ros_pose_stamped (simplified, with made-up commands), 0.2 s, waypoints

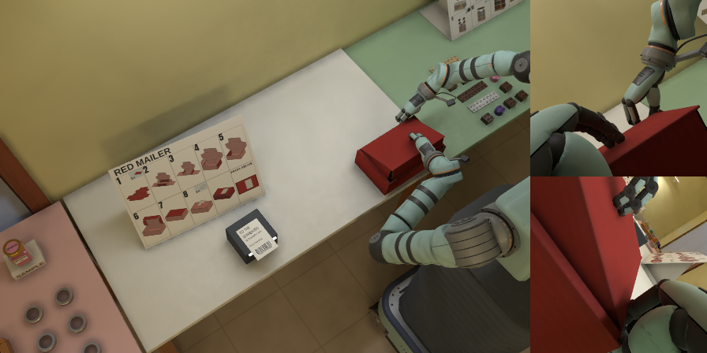R 557 -79 833, 13 21 -97, -6 98 21, 0, tips 12 37 104, 17 45 105, 3 42 105. L 420 -26 892, 34 -33 -88, -94 -3 -35, 59, tips 13 -3 105, 17 -72 105, 4 -78 105. Base. Camera -116 890 2404, 42 -26 -87, -54 -84 -1
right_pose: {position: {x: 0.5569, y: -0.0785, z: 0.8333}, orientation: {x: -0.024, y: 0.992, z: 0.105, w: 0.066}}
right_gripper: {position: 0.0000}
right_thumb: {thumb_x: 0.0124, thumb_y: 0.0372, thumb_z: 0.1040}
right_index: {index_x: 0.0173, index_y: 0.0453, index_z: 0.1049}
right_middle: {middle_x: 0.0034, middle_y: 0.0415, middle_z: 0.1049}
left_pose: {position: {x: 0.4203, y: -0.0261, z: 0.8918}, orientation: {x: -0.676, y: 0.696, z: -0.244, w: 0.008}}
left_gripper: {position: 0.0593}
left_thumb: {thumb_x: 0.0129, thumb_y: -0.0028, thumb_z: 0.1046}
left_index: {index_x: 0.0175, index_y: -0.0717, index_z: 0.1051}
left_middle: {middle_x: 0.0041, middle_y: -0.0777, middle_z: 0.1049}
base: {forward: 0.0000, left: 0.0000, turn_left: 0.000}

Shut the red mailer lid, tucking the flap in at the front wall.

right_pose: {position: {x: 0.5569, y: -0.0784, z: 0.8327}, orientation: {x: -0.024, y: 0.992, z: 0.105, w: 0.068}}
right_thumb: {thumb_x: 0.0125, thumb_y: 0.0399, thumb_z: 0.1036}
right_index: {index_x: 0.0178, index_y: 0.0437, index_z: 0.1049}
right_middle: {middle_x: 0.0035, middle_y: 0.0406, middle_z: 0.1044}
left_pose: {position: {x: 0.4198, y: -0.0257, z: 0.8903}, orientation: {x: -0.678, y: 0.696, z: -0.236, w: 0.002}}
left_gripper: {position: 0.0446}
left_thumb: {thumb_x: 0.0129, thumb_y: -0.0058, thumb_z: 0.1046}
left_index: {index_x: 0.0175, index_y: -0.0699, index_z: 0.1051}
left_middle: {middle_x: 0.0041, middle_y: -0.0737, middle_z: 0.1049}
base: {forward: 0.0000, left: -0.0001, turn_left: 0.000}
